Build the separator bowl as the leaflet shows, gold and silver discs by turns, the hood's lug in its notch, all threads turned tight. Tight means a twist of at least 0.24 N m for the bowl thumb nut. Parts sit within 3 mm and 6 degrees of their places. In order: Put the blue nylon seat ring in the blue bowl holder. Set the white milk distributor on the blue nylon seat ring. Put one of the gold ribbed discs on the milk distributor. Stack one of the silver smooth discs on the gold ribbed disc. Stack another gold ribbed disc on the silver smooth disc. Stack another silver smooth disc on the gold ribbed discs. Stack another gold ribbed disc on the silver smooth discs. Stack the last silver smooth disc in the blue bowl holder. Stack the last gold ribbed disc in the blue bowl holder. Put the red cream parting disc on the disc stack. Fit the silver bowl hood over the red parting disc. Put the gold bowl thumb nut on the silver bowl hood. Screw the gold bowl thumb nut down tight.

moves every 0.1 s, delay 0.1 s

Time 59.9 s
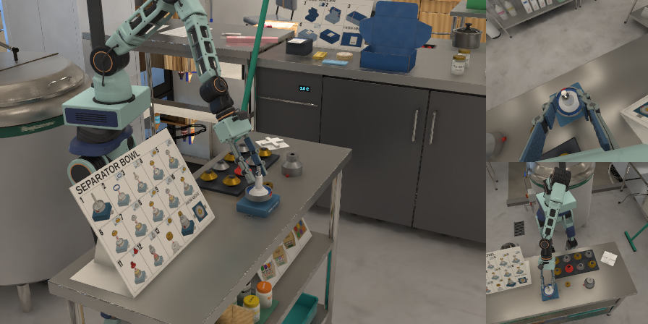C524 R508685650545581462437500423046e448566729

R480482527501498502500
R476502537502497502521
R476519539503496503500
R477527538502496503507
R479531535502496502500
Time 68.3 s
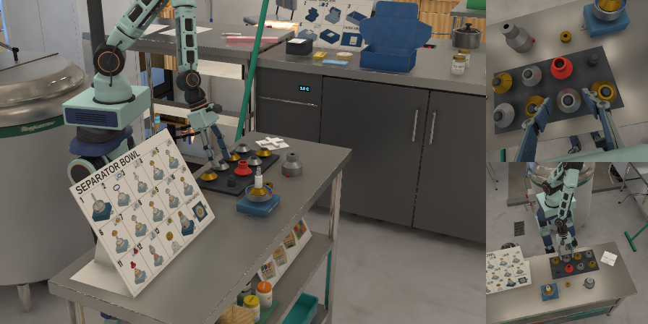C524 R479700708537592484458500409072e443557754

R499504500
hold
R500500500500500500480
hold
hold
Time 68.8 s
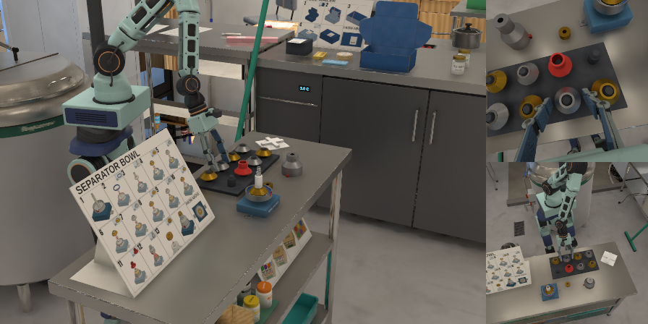C524 R479704708537591483458500409069e446560756

hold
hold
hold
R500493500500500500494
R500483500499501501500
R500469498496503502500
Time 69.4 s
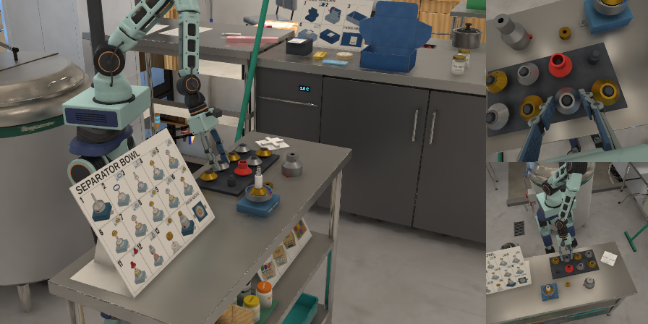C524 R479703708537591483458500409056e445559756

R503460494493504503500
R509461483491507504500
R515467470490509505500
R520477460491510505500
R522483456493510504500
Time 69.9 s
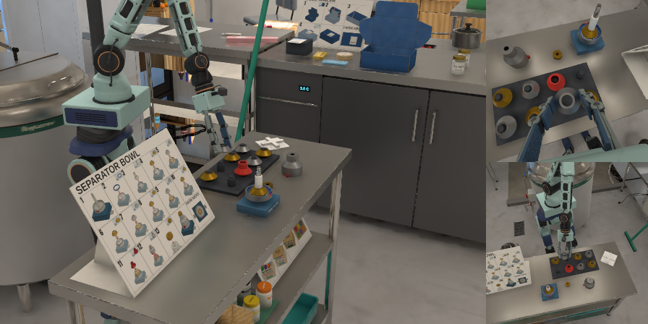C524 R483684701528590467450485415056e428546752

R522488456496508502500
R523488455498506500500
R523488456502504498500
R523488456505503496500
R523490456508501494500
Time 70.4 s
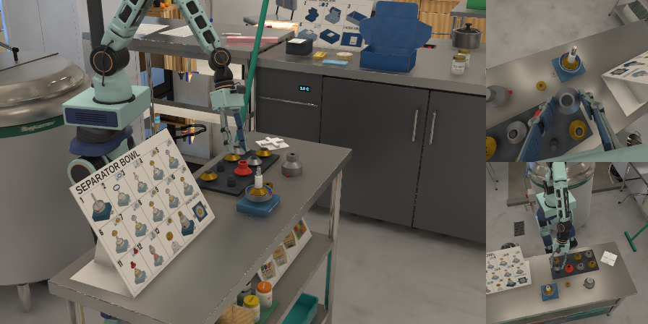C524 R495676676520589459439479424056e430549735

R523492457509500492500
R522495457508500492500
R522499460507499493500e488522449
R517502470505499495500e490520459
R510503480e495514477
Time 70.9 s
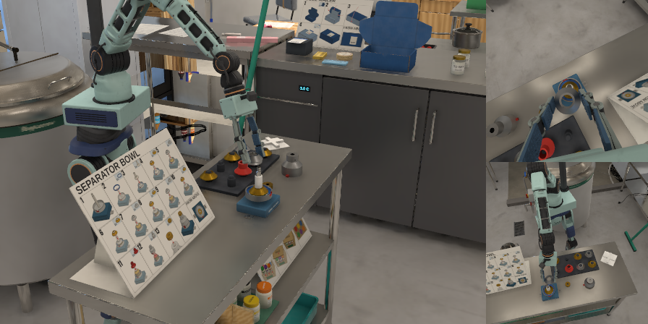C524 R508672653529592473437497423056e425558707

R504502492500500498500e499506491
hold
hold
hold
R501505501
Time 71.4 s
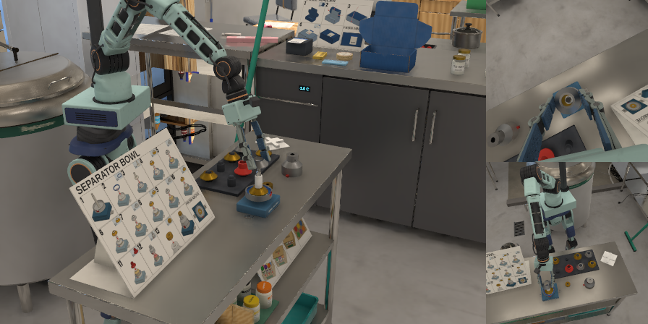C524 R510673647532591474437501423056e423561701

R501512501
R501522500
R500529499500500501500
R500534499
R501531500
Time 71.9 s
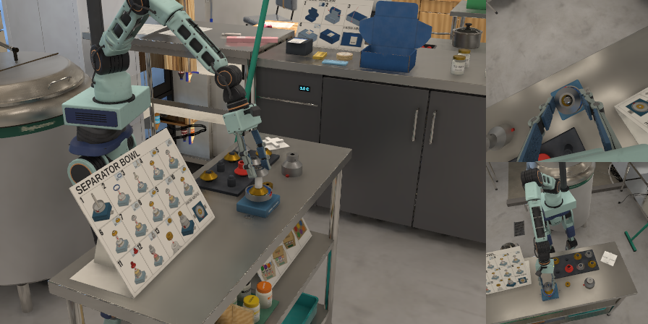C524 R510682647531592475437500423056e427566699

R500524501
R500514501499500500516
R499507500
R500502500
hold
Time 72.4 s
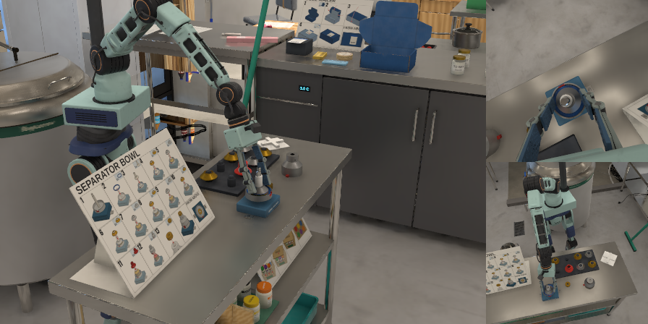C524 R510693648531591474437499423065e432571698

hold
hold
R499493502
R496484504
R492470506
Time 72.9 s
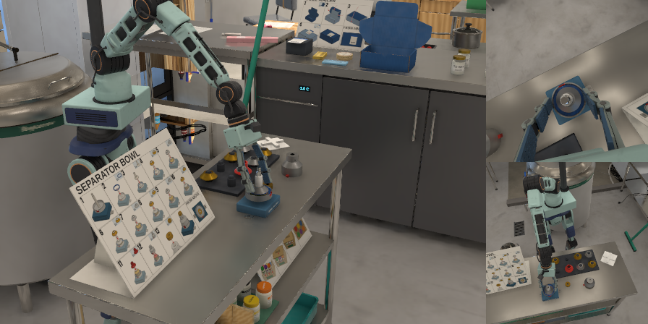C524 R510691648531591474437499423073e431570698

R488462510
R480464519500499500500
R473475527500499499500
R469493531500499499500
R467509534500498499500
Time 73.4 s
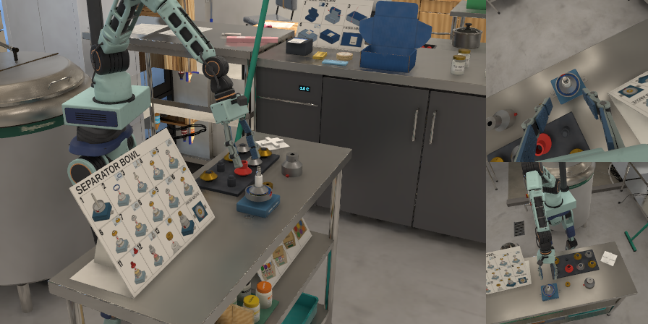C524 R500675658533591473438500422073e420555707

R467516535
R466517536500498500500
R467518535500498500500
R467521535500499500500
R470523532500499500500e520500529
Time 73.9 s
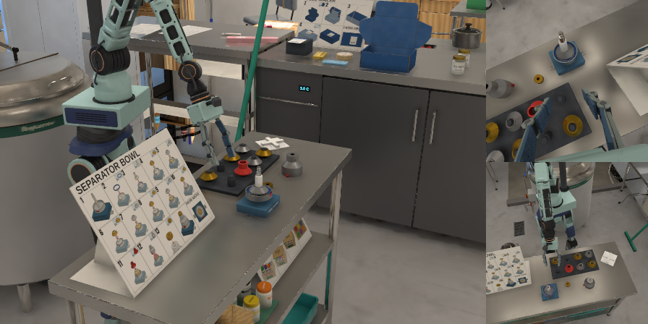C524 R481684677535590474440500420073e418547721

R473524529500499500500
R480519518
R488514512
R495507505500500500500
R498502501
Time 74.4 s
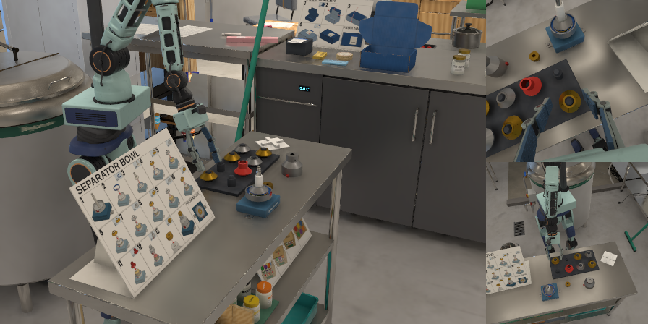C524 R470694689536590474441500419073e429549732

hold
hold
R501509500
R500518500500500501497
R500521500
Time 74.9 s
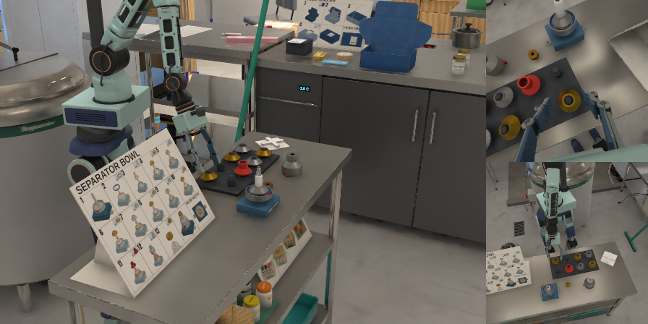C524 R470697689536590474441500419073e431550732

R500519500
R500511500499500500500
hold
hold
R499500500500500500483
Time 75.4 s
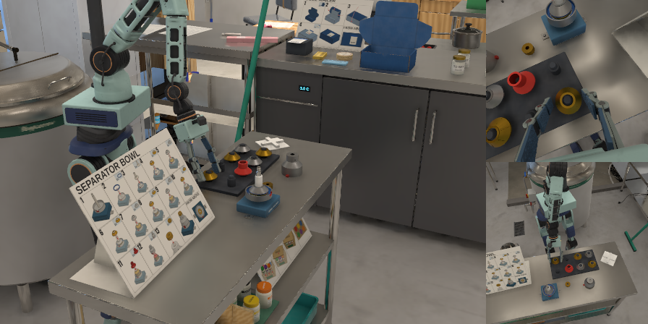C524 R470704689536590474441499419070e439557731

hold
hold
hold
hold
hold
R500493500500500500493
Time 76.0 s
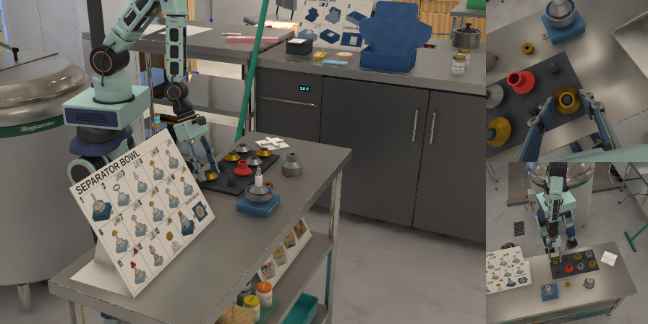C524 R470704689536590474441500419058e439557731

R501483499
R502469498
R505459495
R514460487501500500500
R524466476501501500500
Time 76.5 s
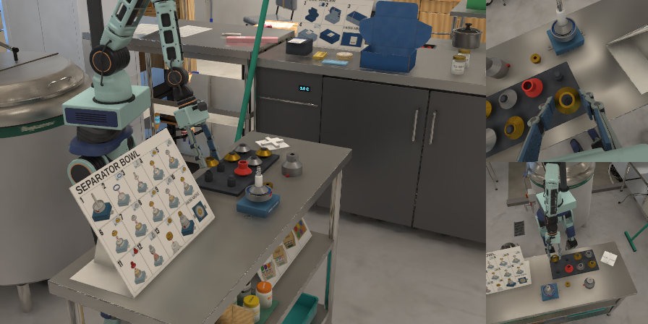C524 R472689687536590474441499419057e427547733

R530476468500502500500
R533482465500502499500
R535485464e496510469
R535485463500501499500e502512473
R535487465500502499500e506514475
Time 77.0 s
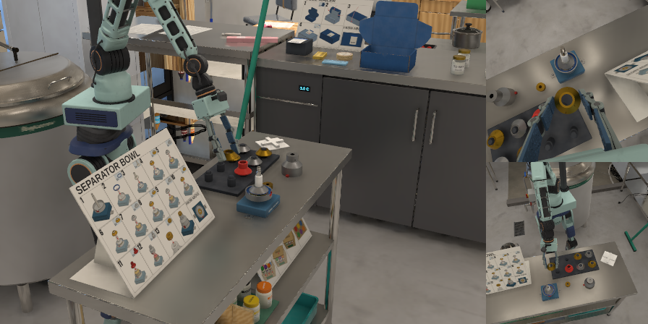C524 R487677671535590473439500421058e415547718

R536489464
R535494465499501499500
R533497467499501499500
R524501475
R515503485
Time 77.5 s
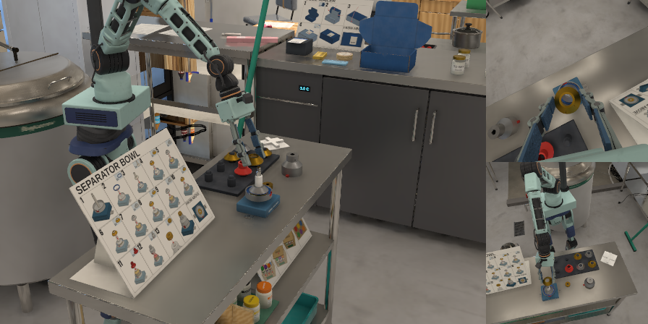C524 R507673650534590473437500422058e420557704

R507501493
R502500498
hold
hold
R500505501
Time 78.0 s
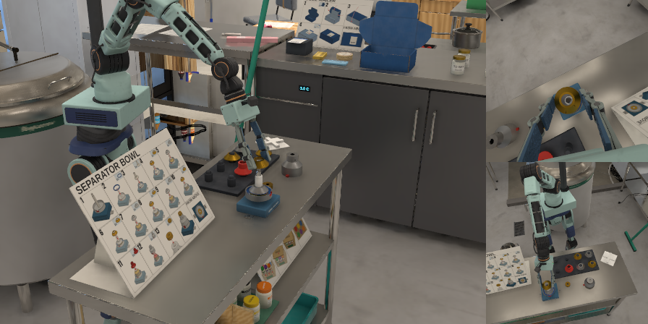C524 R510673647535589472437500422058e423560701

R500512501
R500522500
R500529500
R500532500500501500500
R500531501
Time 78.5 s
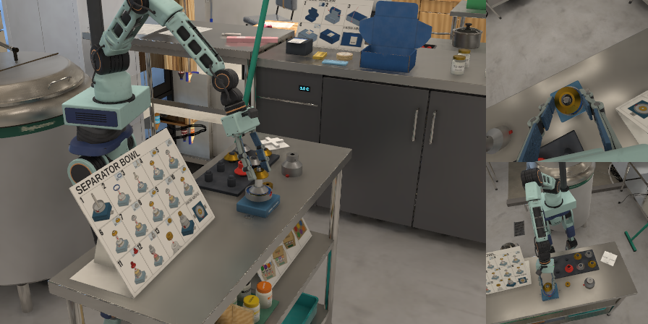C524 R510684648534590472437500422058e426564700

R500523501
R499515500500500501514
R500507500
R500502500500500500500
hold
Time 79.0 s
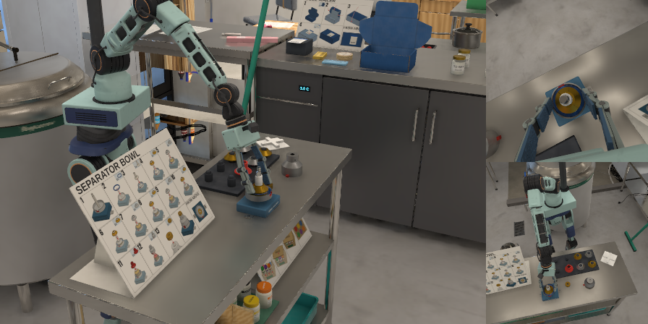C524 R510693648534590472437500423072e432570698

R499500500
hold
hold
R499493502
R497483504
R494469508
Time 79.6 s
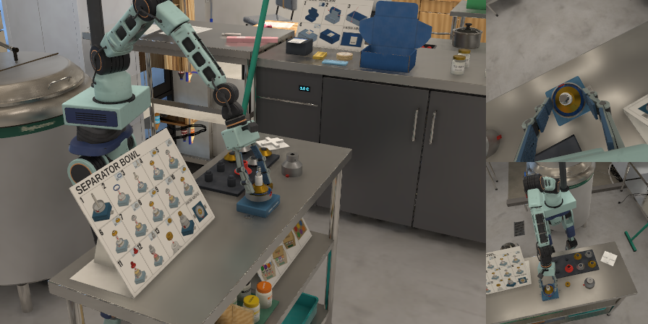C524 R510693648534590472437500423072e431569699

R492460513500498499500
R493464525500496499500
R494475536500494499500
R498491546499492498500
R500505550499491498500
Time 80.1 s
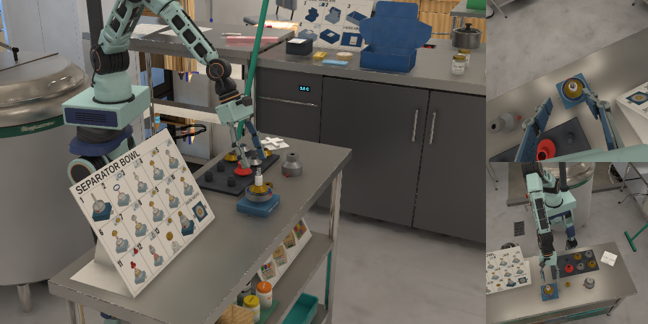C524 R506675659537589473441500419072e421555707

R501513551499490498500
R501514550499490498500
R501513550499491498500
R502513551499491498500
R501515551499491499500e519501538
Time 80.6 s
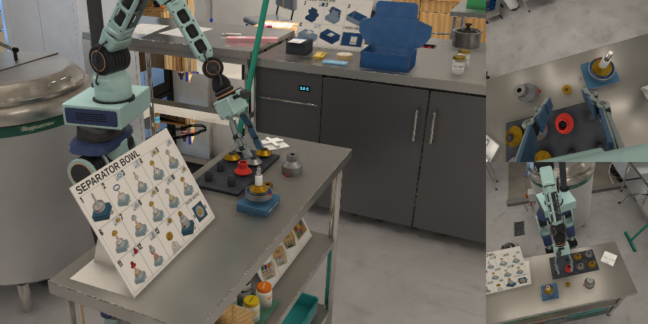C524 R506680687546586478456500410072e427550724

R501517549499491499500e519504537
R501520544499492498500
R501523541500493498500
R500519530500495499500
R500514518
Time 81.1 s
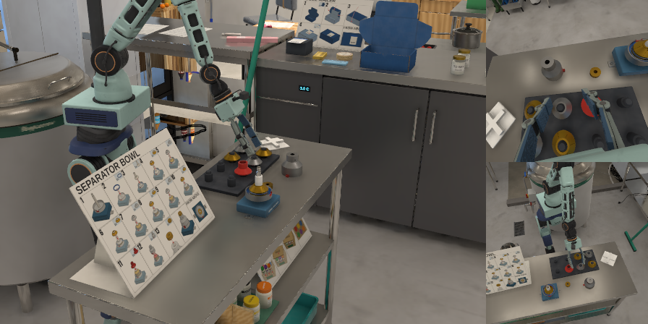C524 R507691713552584485471500404072e438553744

R500507508
hold
hold
R500509500
R501518500499499500500
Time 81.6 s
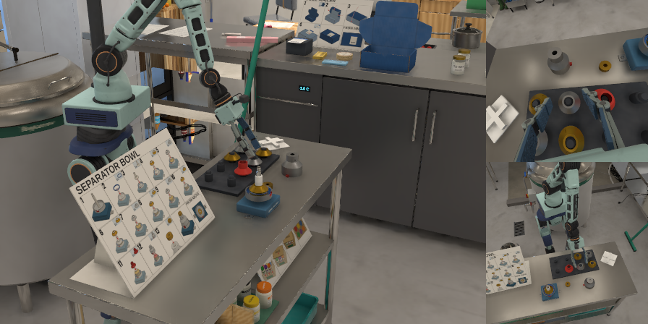C524 R507694717552584486473500404072e441555749

R501521500
R500518501
R499511500
hold
hold
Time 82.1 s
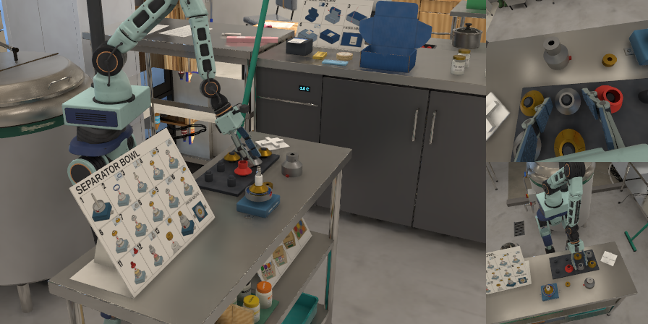C524 R507703718552584485474500404072e449563751

R500499500500500500480
R500500500
hold
hold
hold
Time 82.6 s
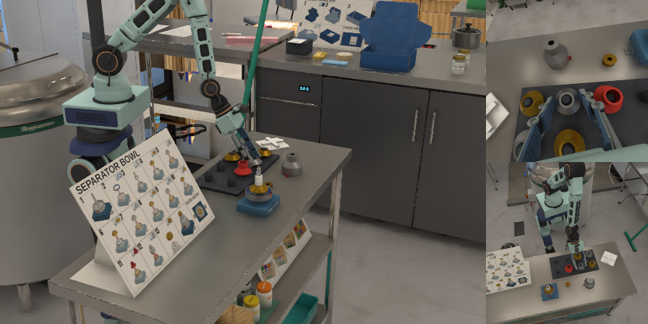C524 R507703718552584485474500404058e449563751

R500500500500500500492
hold
hold
R500492500
R500483500
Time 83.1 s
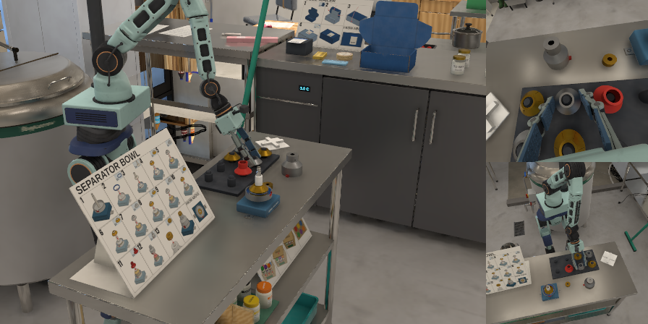C524 R507703718552584485474500404058e449563751

R500469498500501500500
R501460493500502500500
R501460479500504500500
R501468465501507500500
R502478456501508500500
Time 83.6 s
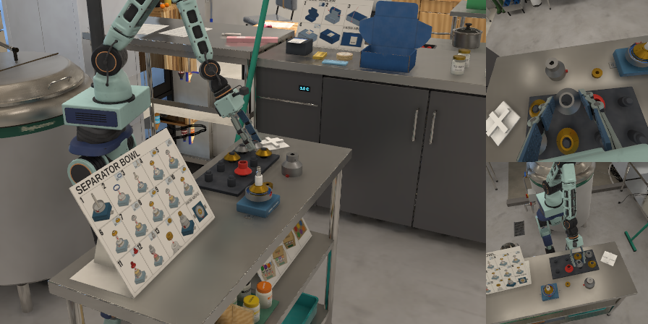C524 R507686713552584483470499405058e435551747

R503485450500509500500
R502488449500510500500
R502489450500510500500
R502488449500510500500
R502488449500509499500
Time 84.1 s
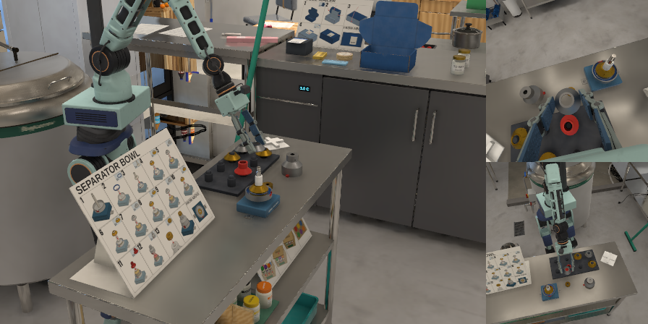C524 R509677684547584474452500412058e428549729

R502489449499509499500e494506475
R502491449499509500500e497509477
R502495451500508500500e498512476
R502499454500506499500e499513475
R501501464e501511480
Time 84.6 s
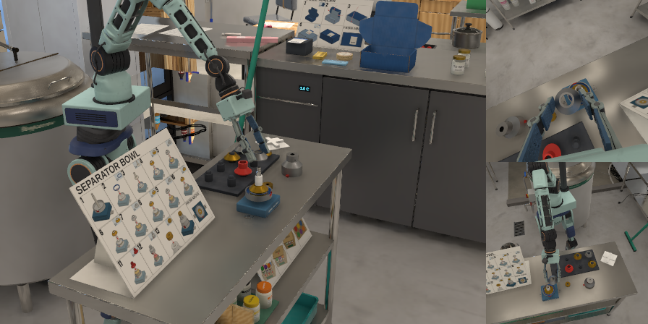C524 R510672659543584468440500420058e424554713

R501502478499502500500e501508488
R501501491e502504496
Re501501500
R500500500
hold
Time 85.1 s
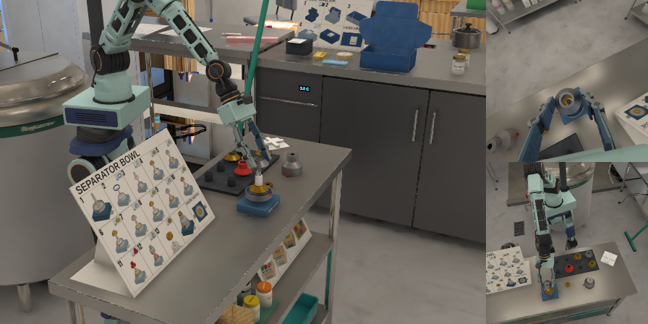C524 R510673648542584465437500423058e424557707

R500501500
R500505500
R500511500
R500521500
R499529500
R499533500
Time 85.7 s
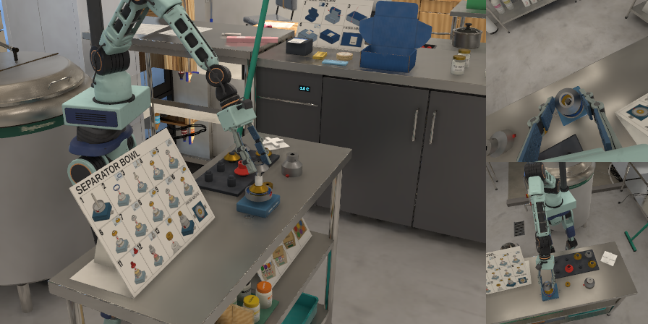C524 R510678648542584466437500423058e426560706

R500531500
R500523500500500500500
R499514500500500500514
R499506500
hold
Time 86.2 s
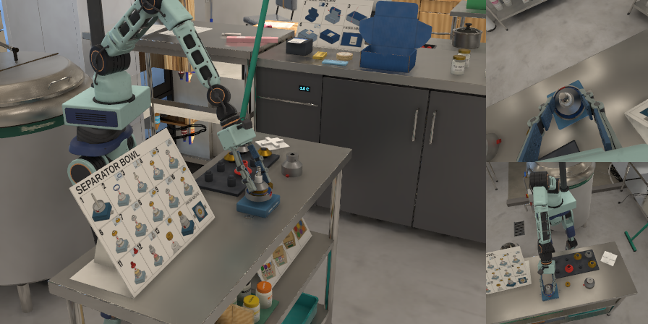C524 R510692648542584466437500423058e435567706

hold
hold
hold
R499493502
R497484505501499500500
R493471508
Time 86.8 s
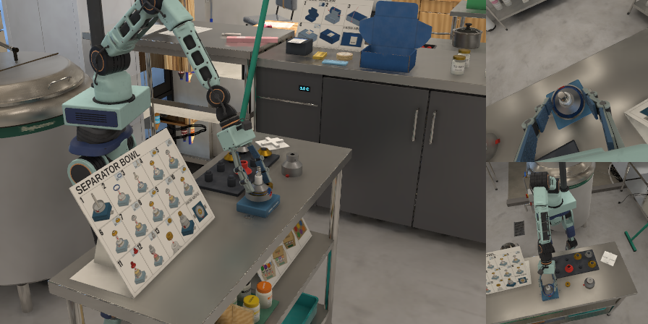C524 R510691648542584466437500423072e435566706

R490462512500499500500e474473510
R488464525500496501500e474472516
R487475536501494501500e476476518
R487492543502493502500
R489505548502492502500
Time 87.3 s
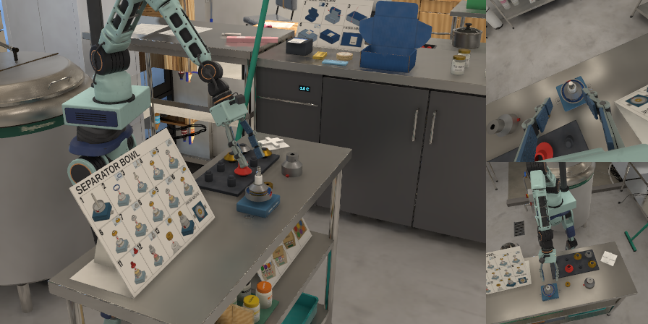C524 R504674659543584469441500419072e421553713

R490511551501491502500
R489512550501491503500
R489511549501491503500
R489512550502491502500
R489512551502492502500
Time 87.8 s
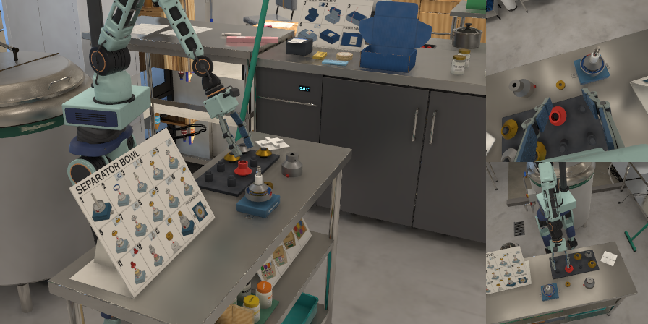C524 R498679686544587477455499411072e421547725

R488512549501492502500
R489513550501491502500
R489515549501492502500
R490519544501493502500
R491522540501493502500e517507520
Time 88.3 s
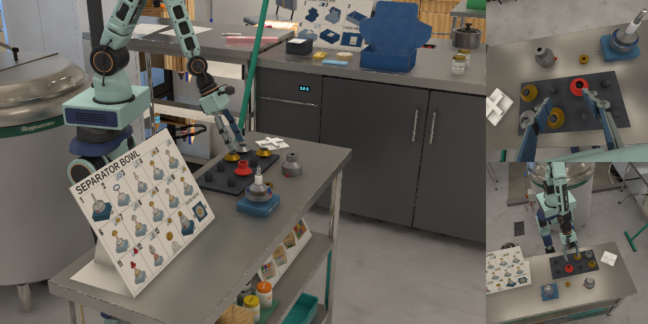C524 R492686713545588486470500405072e426546741

R493519528501496502500e515508516
R496513517501498501500e513507514
R498507508
R499502502500499500500
hold
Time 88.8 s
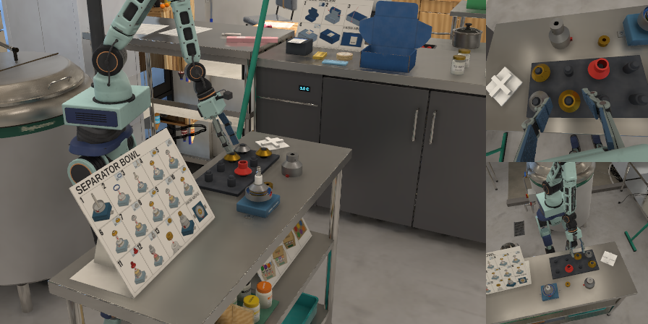C524 R488694727543590490477501403072e434549751

hold
R501509500
R500518500500500500497
R500521501
R500518501
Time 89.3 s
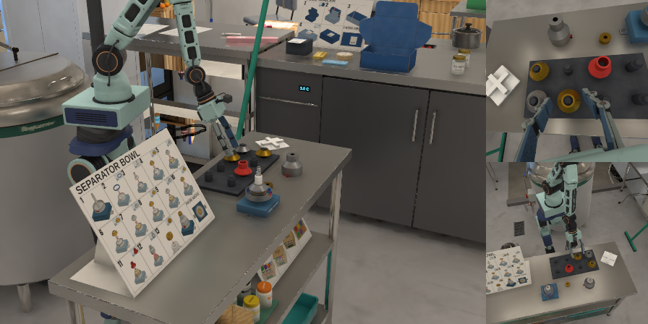C524 R488698727544589490477501403070e438552752

R499511500
hold
hold
R500500500500501500483
hold
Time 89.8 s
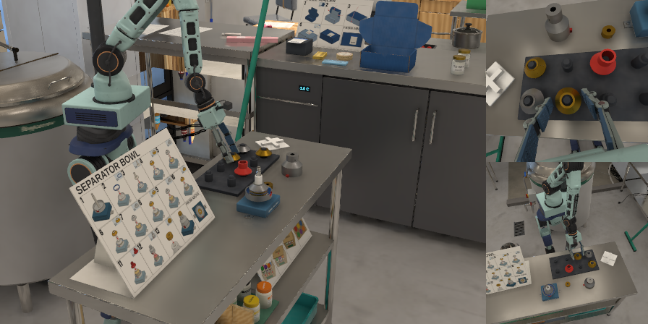C524 R488703727544589490477501403069e443557753

hold
hold
hold
R500500500500500500492
hold
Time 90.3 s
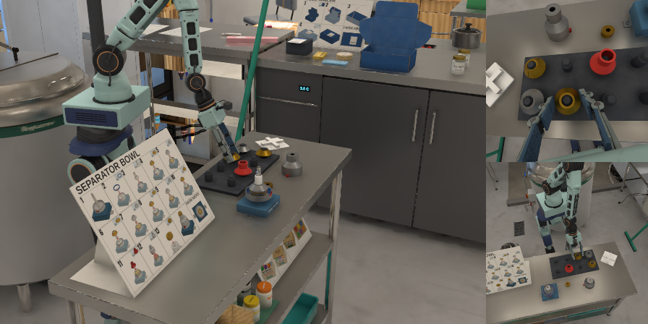C524 R488704727544589490476501403058e443557753

hold
R500492500
R500482499
R500468497
R502460493500502500500
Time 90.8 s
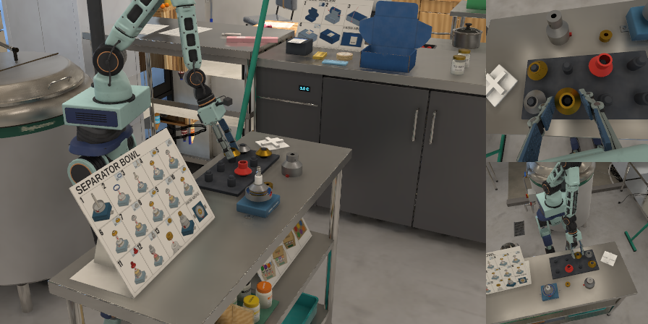C524 R488698727543589490477500403058e439553753

R506463480500504501500
R510469466500506500500
R513479455500508500500
R513488452500509500500
R514491451500509500500
